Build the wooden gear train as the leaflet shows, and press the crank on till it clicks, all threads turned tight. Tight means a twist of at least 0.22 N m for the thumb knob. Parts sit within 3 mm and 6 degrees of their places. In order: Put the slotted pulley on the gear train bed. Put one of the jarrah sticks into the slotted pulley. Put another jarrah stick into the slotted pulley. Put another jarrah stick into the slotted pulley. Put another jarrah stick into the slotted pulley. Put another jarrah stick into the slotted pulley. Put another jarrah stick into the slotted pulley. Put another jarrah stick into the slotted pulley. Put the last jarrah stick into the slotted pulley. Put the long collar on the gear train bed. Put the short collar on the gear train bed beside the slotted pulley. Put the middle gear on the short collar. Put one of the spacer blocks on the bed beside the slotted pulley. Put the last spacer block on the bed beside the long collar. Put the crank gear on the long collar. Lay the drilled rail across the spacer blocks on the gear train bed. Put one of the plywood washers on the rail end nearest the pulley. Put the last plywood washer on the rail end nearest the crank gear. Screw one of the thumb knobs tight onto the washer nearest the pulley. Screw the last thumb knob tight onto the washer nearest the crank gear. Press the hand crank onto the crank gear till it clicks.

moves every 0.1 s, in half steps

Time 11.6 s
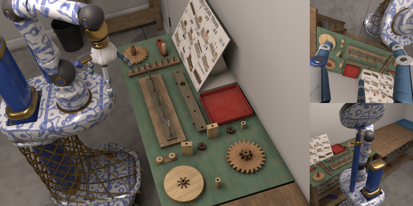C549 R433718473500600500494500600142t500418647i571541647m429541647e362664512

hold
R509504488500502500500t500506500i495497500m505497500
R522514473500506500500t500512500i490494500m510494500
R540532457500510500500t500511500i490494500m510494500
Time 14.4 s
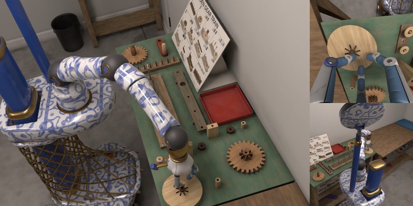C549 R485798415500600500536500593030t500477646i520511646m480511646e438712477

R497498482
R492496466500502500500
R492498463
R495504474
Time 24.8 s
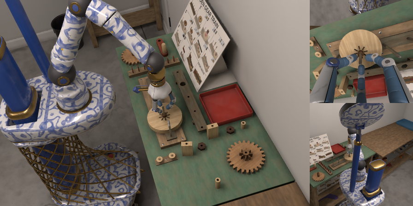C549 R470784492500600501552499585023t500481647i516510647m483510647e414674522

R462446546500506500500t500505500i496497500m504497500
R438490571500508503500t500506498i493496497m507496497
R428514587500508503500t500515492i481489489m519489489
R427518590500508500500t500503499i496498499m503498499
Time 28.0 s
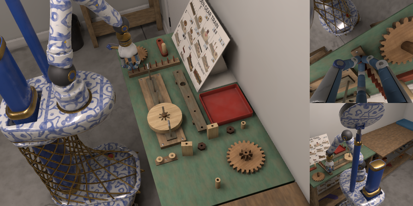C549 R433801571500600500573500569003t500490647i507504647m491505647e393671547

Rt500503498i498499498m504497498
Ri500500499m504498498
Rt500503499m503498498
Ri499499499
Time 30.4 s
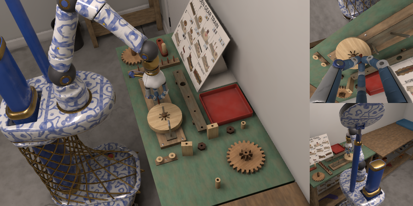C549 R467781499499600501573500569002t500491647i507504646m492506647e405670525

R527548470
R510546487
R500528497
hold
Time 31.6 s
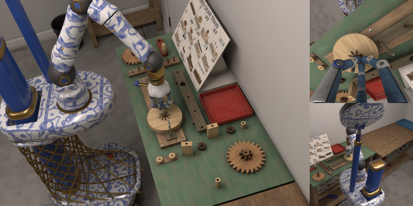C549 R469790496500600499575500566002t500491647i507504646m492506647e414674526

hold
hold
hold
R498508501
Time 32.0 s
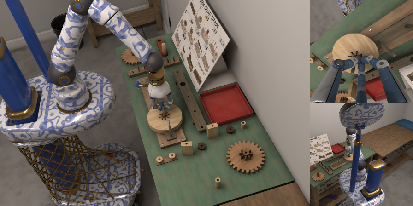C549 R469791496500600499575500566002t500491647i507504646m492506647e415675526

R500516500t500502499i500499500m502497499
R500512500t500501500i500499500m501499500
Rt500499500i501500500m499500500
Rt500498500i501501500m499501500
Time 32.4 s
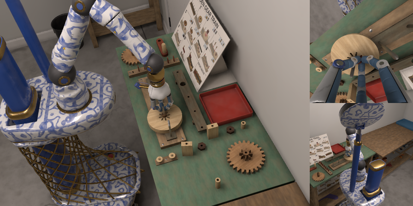C549 R469793496500600499575500566003t500490647i508504646m491506647e416675526

Rt500498500i502502500m498501500
Rt500497500i503502500m498501500
Rt500496500i504503500m497502500
hold
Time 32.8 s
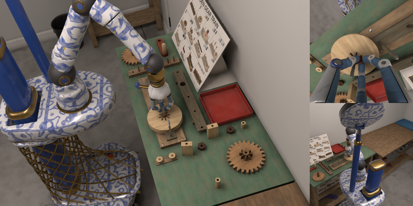C549 R469793496500600499575500566011t500486647i511506646m489508647e416675526

Rm498501500
hold
hold
Ri501500500
Rm500499499
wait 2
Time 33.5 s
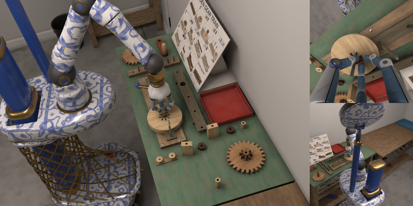C549 R469793496500600499575500566013t500485647i513507646m488507646e416675526

R498462501
R494428509
R476422531
R458440554
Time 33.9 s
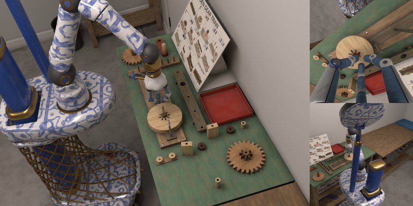C549 R467782499501600499575500566013t500485647i513507646m487507646e407671525

R445468574501500502500
R440494583501498502500
R438506587
R439508588501498502500
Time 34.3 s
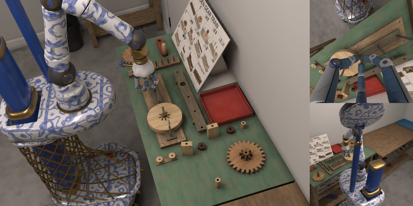C549 R453779517501600499575500567013t500485647i513507646m487507646e391665523

R442508593
R452510596501498502500
R460510600
R467510602
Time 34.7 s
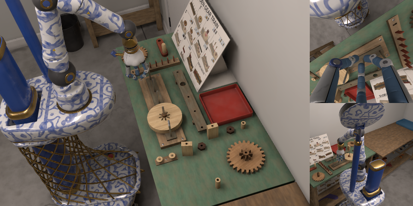C549 R444781537500600499574501567013t500485647i513507646m487507646e385664522

R476508605504498502500
R483510608
R489510608503498500500e514510555
R493514608
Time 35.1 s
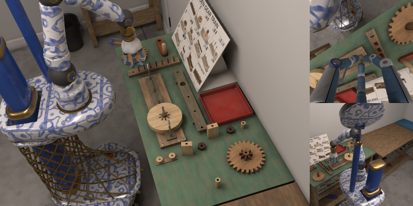C549 R441783559500600499573501568013t500485647i513507646m487507646e387665531

R495532594503498500500
R496550575
R498558547
R500554520
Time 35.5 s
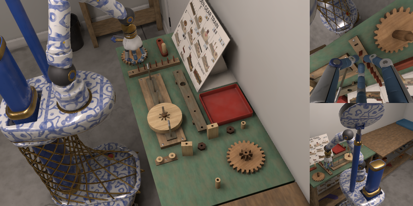C549 R440793573499600499573501569013t500485647i513507646m487507646e392670544

R500532503
R500512500
hold
R502500499500498500500
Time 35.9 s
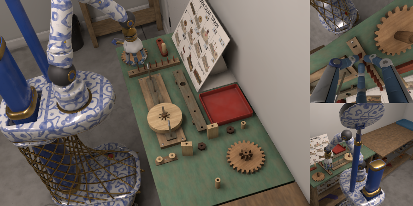C549 R440796573500600500573500569013t500485647i513507646m487507646e394671547

hold
R500498500500500500500
hold
hold
R500510500500502500500
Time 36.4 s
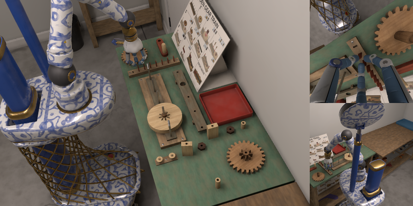C549 R440796573500600500572500569013t500485647i513507646m487507646e394671547

R500520500
R500524500
R500520500
R500512500
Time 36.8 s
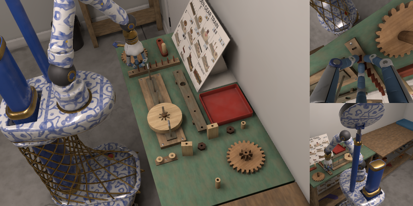C549 R440801573500600500573500568013t500485647i513507646m487507646e397673549

hold
hold
Rt500503499i498499500m502499500
Rt500506499i496498500m503498500
Rt500505500m503498500
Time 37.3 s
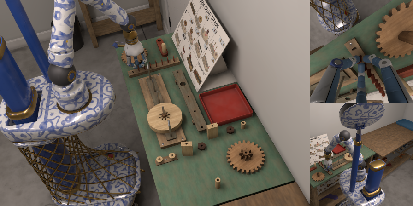C549 R440801573500600500573500568008t500489646i511506647m489506646e397673550

Rt500504500i496498500m504498500
Rt500504500i496498500m504498500
Rt500499500i496498500m499500500
Rt500499500i496497500m499500500
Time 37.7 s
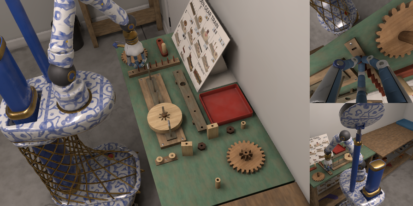C549 R440801573500600500573500568003t500491647i507504647m491506647e397673550

Rt500503499i498499499m503497498
hold
hold
Rt500502499i499499499m503498499
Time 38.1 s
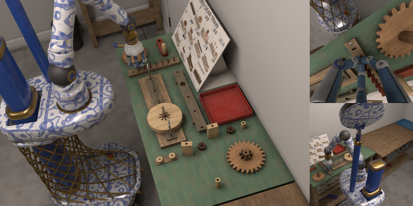C549 R440801573500600500573500568002t500491647i506504646m491506647e397673550

hold
hold
R500470500
R500438500
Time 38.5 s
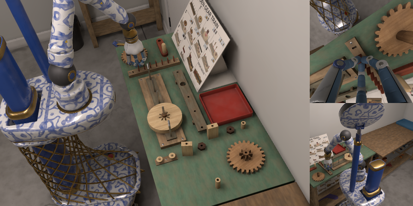C549 R440797573500600500573500569002t500491647i506504646m491506647e396672548

R499410498
R502398499
R500392497498502501500
R501390492498506501500
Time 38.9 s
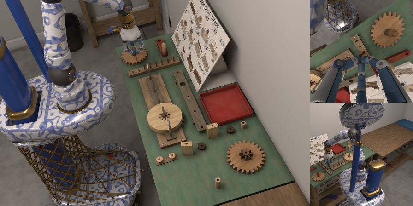C549 R440778573500600500573500568002t500491647i506504646m491506647e387666536

R504398475498514501500
R508414454498524501500
R510444437498532501500
R510472427498536501500
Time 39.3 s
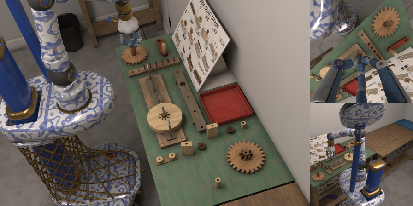C549 R441760563500600500584500554002t500491647i506504646m491506647e381663523

R512500416498544501500
R515516406500550500500
R520526400500552500500
R523530398497552500500
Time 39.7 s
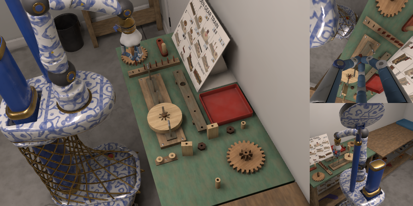C549 R444763546499600501597500525002t500491647i506504646m491506647e379663516

R530532400497554500500
R538532401497554500500
R545532404497554500500
R553532408499552498500
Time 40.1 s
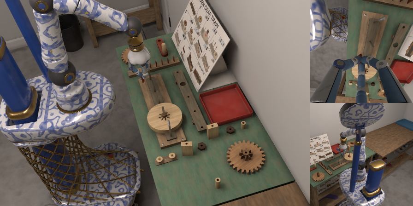C549 R453771523499600500598501482002t500491647i506504646m491506647e384664519

R558530411499550498500e570518553
R564530415499550498500e584526555
R566530418497550500500
R568532417499550498500
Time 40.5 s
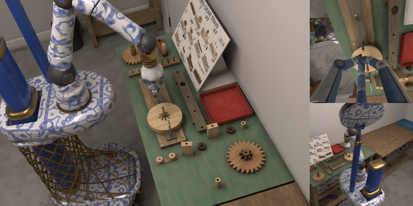C549 R464776507499600501587502451002t500491647i506504646m491506647e401669529

R567536420499546498500
R559540428499542498500
R538546454498526497500
R518546481498512497500
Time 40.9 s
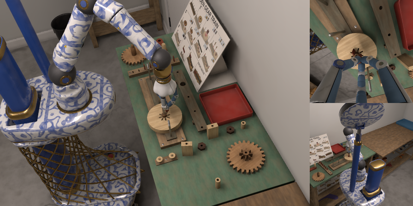C549 R476786492499600500569501428002t500491647i506504646m491506647e419678530

R505530496
hold
R501502502502500499500
hold
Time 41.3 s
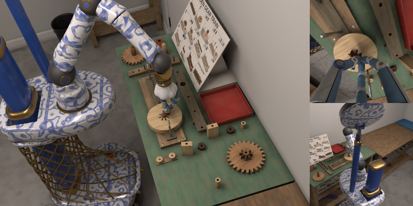C549 R476788492500600500569501427002t500491647i506504646m491506647e421679530

hold
R500500500500502500500
R501502502
R501506502
